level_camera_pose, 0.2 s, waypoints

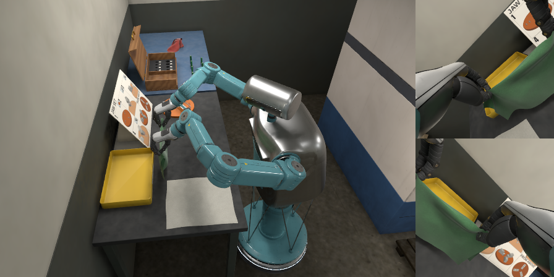R -233 878 1070, -18 98 -2, -98 -18 -10, 0, tips 15 37 124, 20 51 126, 5 49 124. L -214 881 891, -18 98 -2, 98 18 9, 0, tips 17 -45 123, 21 -60 124, 4 -53 125. Base. Camera 1089, -1 67 74, 100 1 0
R442720517482598498402482490000t500500500i500500500m500500500 L446720473482598498598518509000t500500500i500500500m500500500 B500500500

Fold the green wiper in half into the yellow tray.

R432721508475597497404475489000t502515495i500490496m499498499 L437722463477597498597524510000t500492497i500504499m500505498
